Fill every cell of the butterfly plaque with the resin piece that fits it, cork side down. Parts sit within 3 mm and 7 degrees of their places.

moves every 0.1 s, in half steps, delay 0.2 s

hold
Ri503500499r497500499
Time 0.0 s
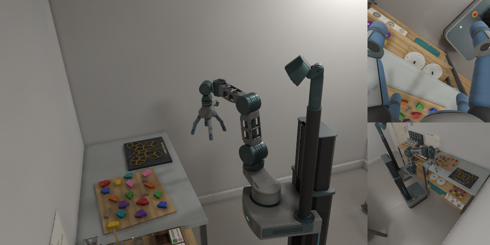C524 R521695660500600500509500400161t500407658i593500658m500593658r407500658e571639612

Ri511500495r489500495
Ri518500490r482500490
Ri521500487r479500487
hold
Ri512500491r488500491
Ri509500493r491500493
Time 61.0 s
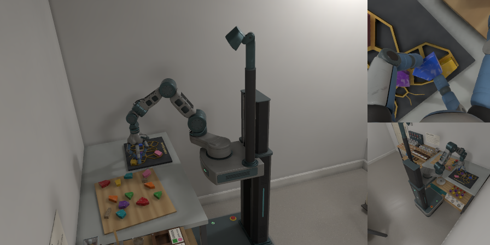C524 R411741687500600500400500490033t500473658i614500646m500526658r385500646e468632682

R505512512500510500500e502506513
R505504507
hold
hold
hold
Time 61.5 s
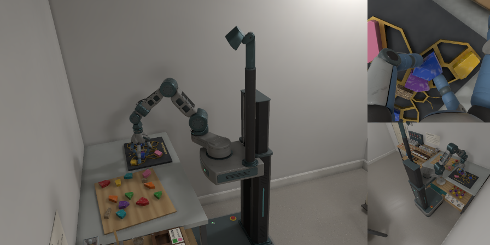C524 R412744690500600500400500498033t500473658i614500646m500526658r385500646e468633684

R500506500500502500500
R500512500
R500514500500502500500
R502512501
R502512501
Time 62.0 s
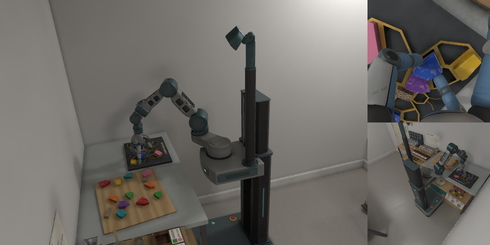C524 R412745690500600500400500499033t500473658i614500646m500526658r385500646e467634684

R500512500
hold
hold
R500500500
hold
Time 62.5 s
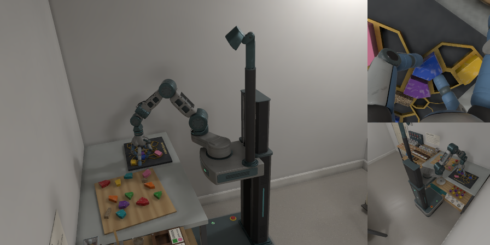C524 R412748690500600500400500499033t500473658i614500646m500526658r385500646e466635684

Rm500498499
Rt500501500m500499500
R500498500t500499500m500501500
R500496500t500497500m500503500
R500492500t500495500m500505500
R500480500t500489500i505500497m500512500r496500496
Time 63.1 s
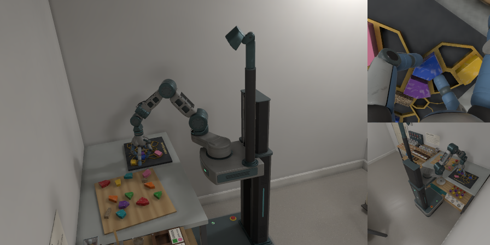C524 R412748690500600500400500499035t500472658i614500646m500527658r385500646e466635684

R501470496i507500495m500510500r493500494
R503470476500494500500i507500494r493500494
R505478451500486500500t500499500i505500496r494500496
R508488424500476500500i503500497
R512496404500470500500i502500498r498500498
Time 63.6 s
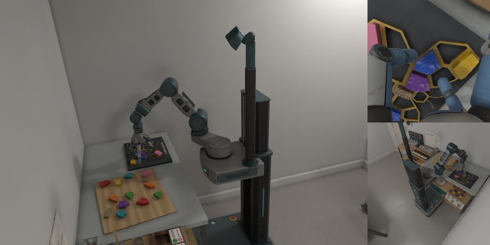C524 R413742687500600500400500497058t500461658i621500641m500538658r379500641e470632682

R514500387500466500500
R515500377500464500500
R515500374500462497500
R515500374498462499500
R515500374500462500500e498504445
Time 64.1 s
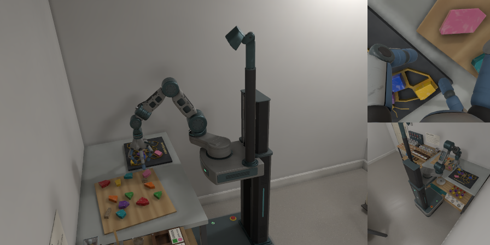C524 R416741659499600500405500468058t500462658i624500639m500538658r376500638e471629668

R518500374500464500500
R518500374500464500500
R516500373498462499500
R515500374498462499500
R516500376500462500500
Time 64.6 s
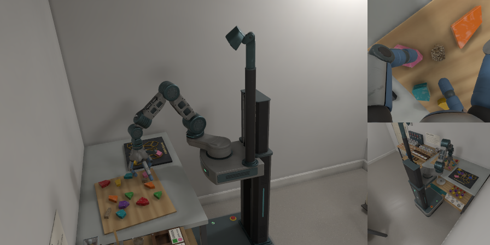C524 R421741626500600501422500438058t500462658i624500639m500538658r376500638e469630651

R515500374500462500500
R515500377500464500500
R513502391497468500500
R511506409497472500500
R507514434499480502500
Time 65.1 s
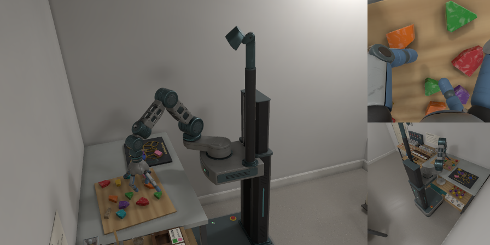C524 R425741593500600501447501415058t500462658i624500639m500538658r376500638e467634632

R506520457500488500500
R504518474500492500500
R502512483
R499504492499498502500
hold
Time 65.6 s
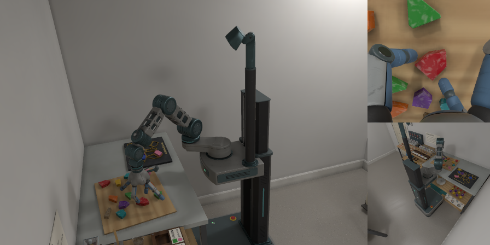C524 R427745579500600501460501408058t500462658i624500639m500538658r376500638e465638623

hold
hold
R501512498t500506500m500494500
R501524498
R500524500t500506500m500494500
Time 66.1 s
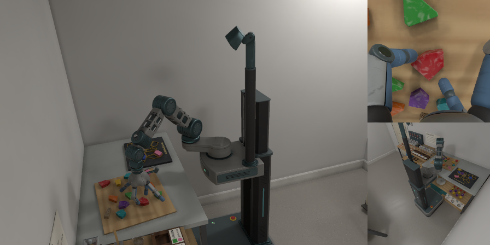C524 R427745579500600500461500408057t500462658i624500639m500538658r376500638e465638623

R500514500t500506500m500494500
R502506501t500506500m500494500
Rt500502499m500498499
R500502500t500502498i499500501m500495498r502500502
R500500500i497500503r503500503
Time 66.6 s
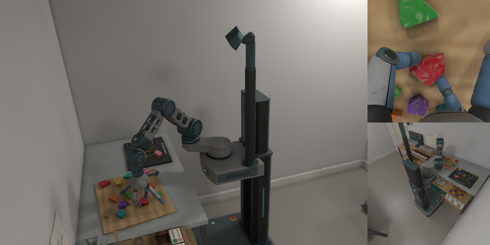C524 R427750579500600500461500408043t500470658i624500639m500532658r376500638e464639621

R500486500i496500503r504500504
R499470504i497500503
R499462526500496500500i497500503
R498462551500490500500i495500504r502500501
R498468578500486500500i498500501e517480566
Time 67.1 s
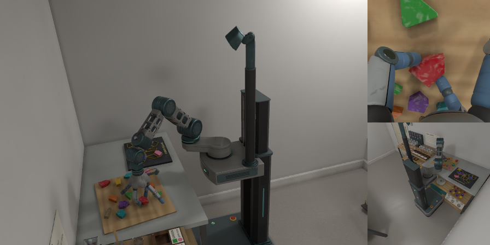C524 R427746579500600500461500408043t500470657i620500642m500531658r380500642e466637624

R498476597500482500500r502500501
R496488614500480500500i498500501r504500503
R495496624501478498500
R494500628501476498500
R495500629501476498500
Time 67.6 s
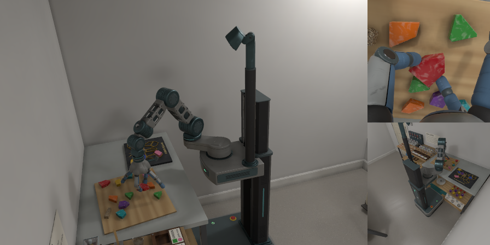C524 R426740607499600500478500402043t500470657i616500645m500531658r384500645e470631644

R497500628501478498500
R495500626500478500500
R495500626500478500500
R495498629500478500500
R495500626501476498500
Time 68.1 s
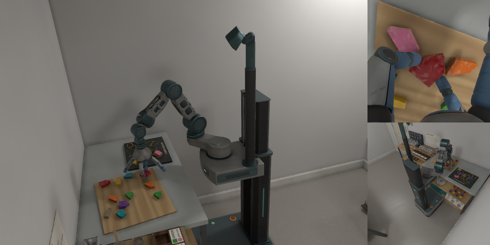C524 R425740637500600499497499400043t500470657i615500645m500531658r385500646e475628663

R495500626503476500500
R495500626502478501500
R495498626502478501500
R494500628500476500500e510512562
R495500624500478500500e507516559
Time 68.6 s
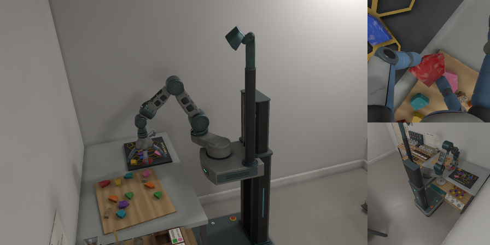C524 R423740674500600500520500402043t500470657i615500645m500531658r385500646e478628679

R497502612502480501500e503514551
R497504594502482501500
R497512567502488501500
R497520543500494500500
R497518524503496500500
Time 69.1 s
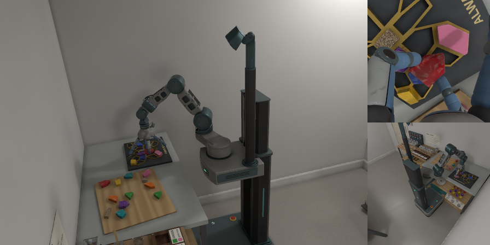C524 R422741700500600499536500407043t500470657i615500645m500531658r385500646e478632692

R500510518503496500500
hold
hold
R498500499
hold
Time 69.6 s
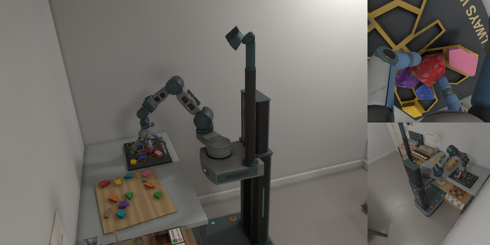C524 R422744706500600500539500408043t500470657i615500645m500531658r385500646e477634694

R500502500
R501508498
R501514498
R501514498
R500510500
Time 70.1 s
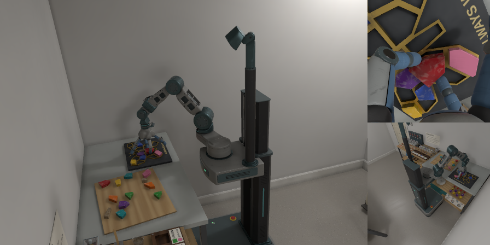C524 R422745706500600500539500408043t500470657i615500645m500531658r385500646e476634694

R500510500
R500512500
hold
R500502500
hold
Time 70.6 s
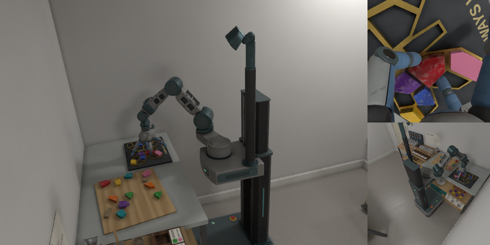C524 R422748706500600500539500408042t500470657i615500645m500531658r385500646e475635694

hold
Rt500501500m500498499
R500500500t500500501m500500499
R500498500t500498500m500502500
R500494500t500497500m500502500
R500482500
R501470496500502500500i502500499m500501500r498500498
R503468479500510500500i505500496r494500496
R504474456500518500500i507500495r493500494
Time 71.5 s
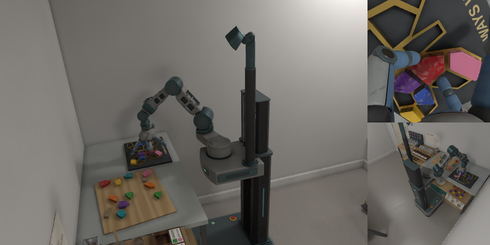C524 R422745706500600501539500408048t500467658i615500645m500534658r385500646e477634693

R506486430500528500500i506500495r494500495
R510496410498534499500i504500496r496500497
R510500394498540499500r498500498
R513500386500544500500i501500499
R512500383500548500500i501500499r499500499
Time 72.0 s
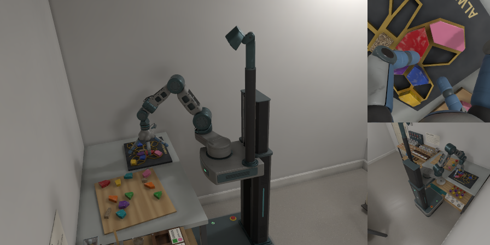C524 R424741689500600500517500401048t500467658i623500639m500534658r377500639e479629684

R514500382498548499500e498494451
R514500382498546499500e498496451
R512500383500546500500e495496448
R512500383500546500500
R512500383497548500500
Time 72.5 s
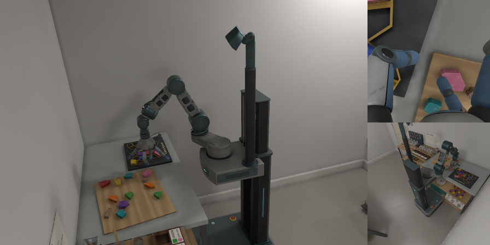C524 R427741658500600501475501403048t500467658i624500638m500534658r376500639e479627670

R512500383497548500500
R514500384498546499500
R512502396500540500500
R509506414500534500500
R506514439498524499500
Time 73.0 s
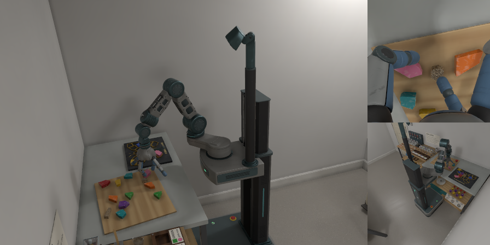C524 R431741625500600501434500425048t500467658i624500638m500534658r376500639e475627654

R505522461498516499500
R501518477499510502500
R502510486499506502500
R501504493
hold
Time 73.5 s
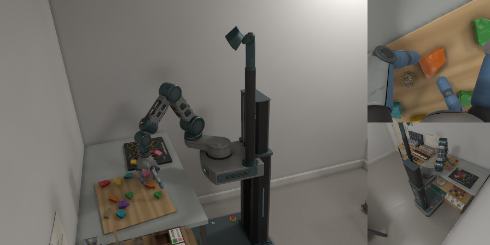C524 R433745615500600500424500435048t500467658i624500638m500534658r376500639e472629646

hold
hold
R502512501500502500500t500505500m500495500
R502522501
R502522501500502500500t500505500m500495500
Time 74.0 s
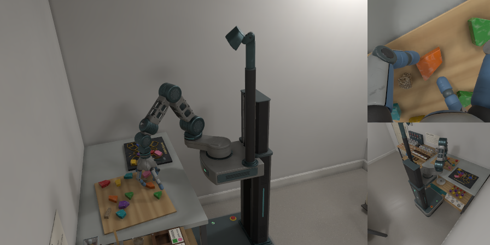C524 R433746614500600500423500436046t500468658i624500638m500533658r376500639e472629646

R500514500t500505500m500495500
R500508500t500505500m500495500
Rt500505500m500495500
Rt500501500m500499500
R502498501t500502498i499500501m500496498r501500501
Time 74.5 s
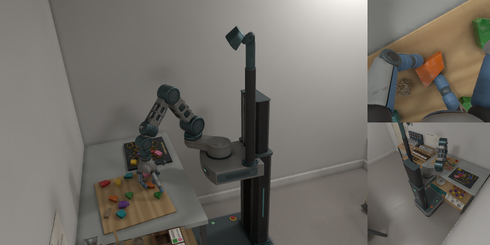C524 R433750614500600500423500436032t500475658i624500638m500526658r376500639e470630644

R500486500i497500503r503500502
R500470503t500504499i496500503m500494498r504500503
R498462520501498498500i496500503r504500504
R497462543503496497500i497500503r505500504
R494470570504494495500i495500504r505500504
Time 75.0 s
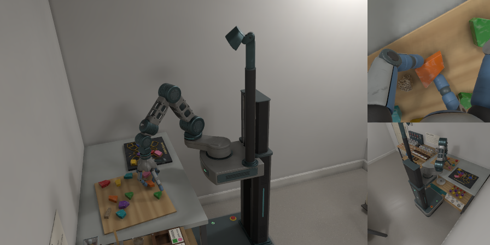C524 R433744617500600501423501436031t500476658i620500642m500526658r381500642e473628647

R496478590504492495500
R494490604505492494500
R493496614505490494500
R493500617507490492500
R492500618508490494500e503508551
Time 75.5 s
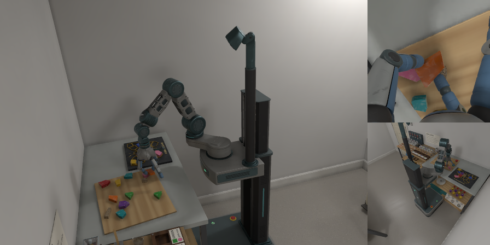C524 R431740640504600504428506431031t500476658i615500646m500526658r385500645e476626660

R492500618508490494500e502508547
R492500618507490495500e500506543
R492500615507490495500e497508540
R493500614508490494500
R494500604507492495500
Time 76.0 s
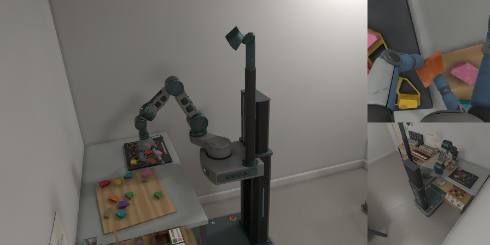C524 R429740671509599510436514425031t500476658i615500646m500526658r385500645e477628673

R494502585505494497500
R495510560505494497500
R498518538
R498516520503498500500
R499508513
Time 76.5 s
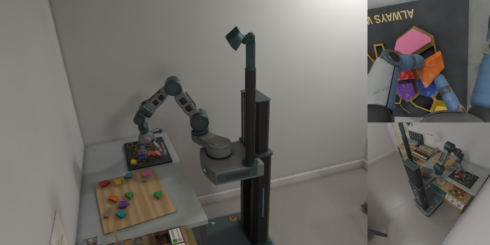C524 R428742692512598515441519422031t500476658i615500646m500526658r385500645e474630679

R499502507
R499502502
hold
hold
R501504498
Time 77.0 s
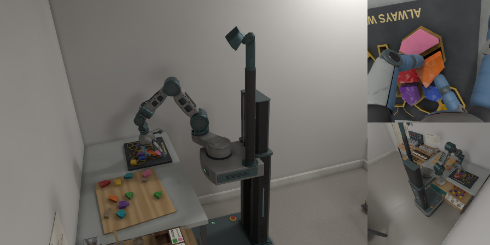C524 R428743693512598516441520422031t500476658i615500646m500526658r385500645e473631680

R503510500500502500500
R503512500
R503512500
R500510500
R500508500
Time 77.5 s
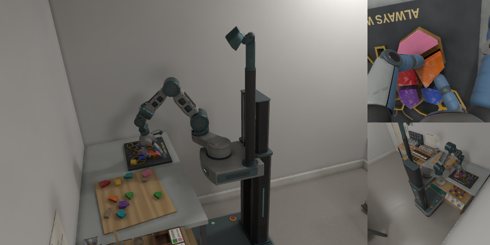C524 R428746693512598516440520422031t500476658i615500646m500526658r385500645e472632680

hold
R500502500
hold
hold
Rt500502499i499500500m500496499r501500501
Rt500501500i499500500m500499500r501500500
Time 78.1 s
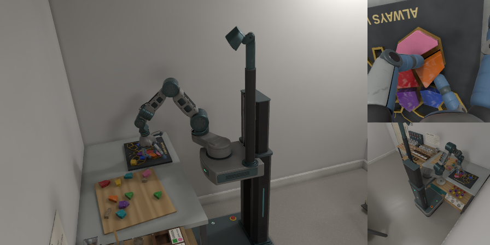C524 R428747693512598516440520422031t500476658i615500646m500526658r385500645e471632680

Rt500499500i501500500m500501500r499500500
Rt500497500i501500500m500503500
Rt500496500m500503500
Rt500497500
Rr499500499
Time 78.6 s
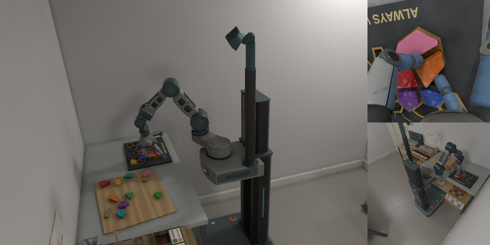C524 R428747693512598516440520422038t500473658i615500646m500529658r384500645e471632680

Rt500498500r501500500
R501498498
R501486498t500498500
R500472500497500503500i503500497m500499499r497500497
R500468503482500514500t500501500i506500495r494500495
R503472505469500523500t500501500i507500494r494500495
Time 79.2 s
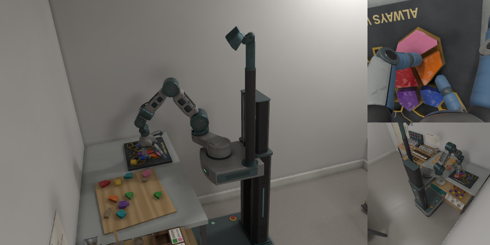C524 R428745693512598515440519422040t500471658i615500646m500530658r385500645e473631680

R505482507476500519500i506500495
R502492501r497500498
hold
Ri501500499r498500498
hold
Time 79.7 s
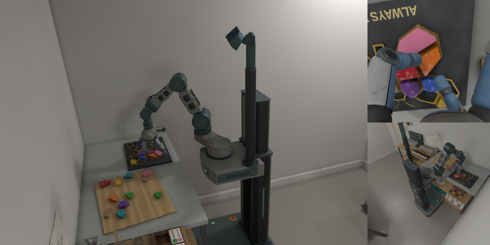C524 R428740693500600500439500420038t500472658i623500639m500529657r378500640e482628687

hold
R499500480500512500500t500497500m500503500r499500499
R497500458500524500500
R493502430500538500500m500502500
R492502410500548500500
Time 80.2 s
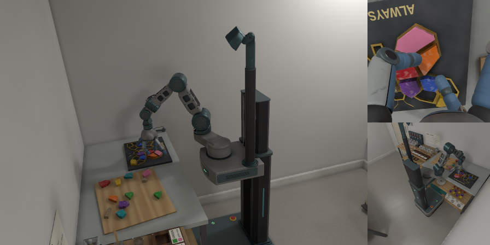C524 R428740691500600500435500424041t500470658i624500638m500530657r376500638e482627685

R492502394500558500500
R491502386500564500500
R491502383500566500500e481502449
R490502382499566502500
R491502383497566500500
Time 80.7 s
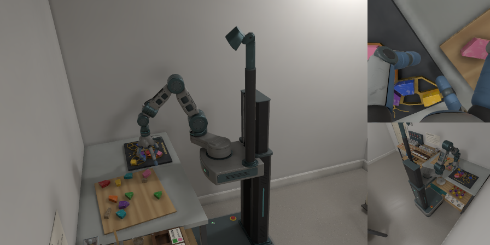C524 R426740665500600501407500464044t500469658i624500638m500531657r376500638e478626671

R490502384497564500500
R489502397500558500500
R493502414500550500500
R495514439497536500500
R496524462497522500500
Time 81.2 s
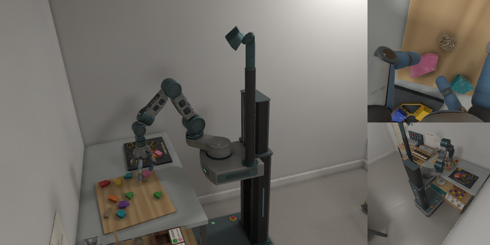C524 R424741636500600501402500520044t500469658i624500638m500531657r376500638e472627656

R497522479500512500500
R501512487500506500500
R500504494
hold
hold
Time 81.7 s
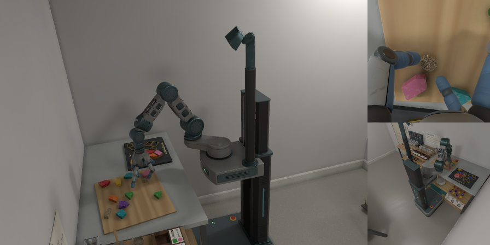C524 R423745627500600500407500536044t500469658i624500638m500531657r376500638e468629651

hold
R502512501t500505500m500495500
R503524503
R503524500t500505500m500495500
R501514498t500505500m500495500
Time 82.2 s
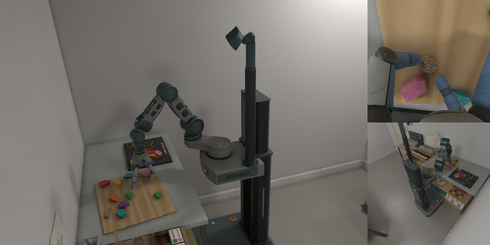C524 R423748628500600500406500535035t500473658i624500638m500527657r376500638e467630650

R502506501t500505500m500495500
Rt500505500m500495500
R500500500t500502499m500498499
R500498500i496500503m500496498r502500502
R500486500t500502498i494500505
